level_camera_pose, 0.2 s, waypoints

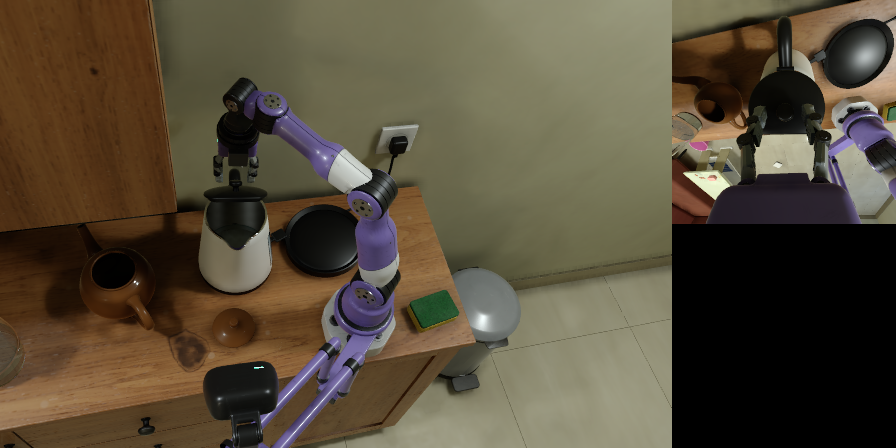R -59 882 667, -4 100 3, 99 4 12, 44. Camera 1165, 12 83 54, 99 -14 0
R485720417496600503599504512044

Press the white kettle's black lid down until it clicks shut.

R486734405499600501599501512044
